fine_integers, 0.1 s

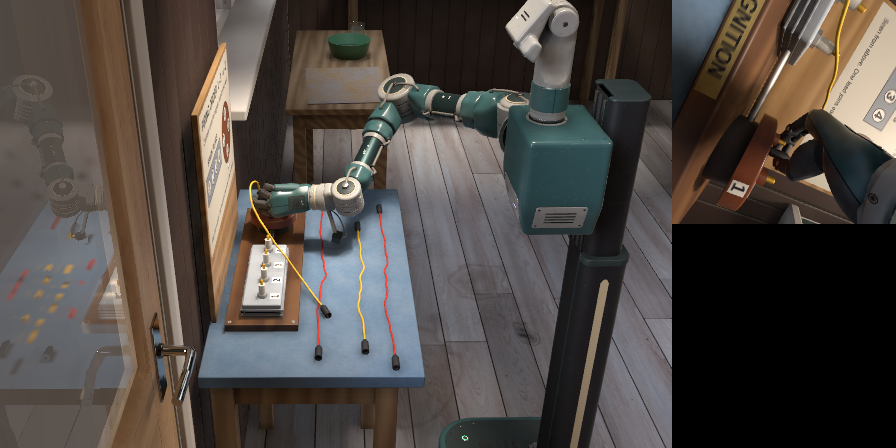R 652 -217 99, 68 -72 -16, 73 68 5, 8, tips 15 32 124, 25 54 126, 7 56 125, -10 43 56, -22 42 51. Base. Camera 488 1500 1001, -1 -87 -49, -100 1 0
65162,-21668,9912,7407,15968,-5625,815,1475,3219,12447,2487,5437,12590,676,5630,12519,-993,4333,5644,-2221,4214,5121,0,0,0

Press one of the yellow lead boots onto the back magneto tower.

64897,-21832,8872,7414,16042,-5679,0,1966,6045,11296,1972,3733,11789,543,4322,11920,-993,4332,5531,-2195,4210,5142,-22,-19,-1
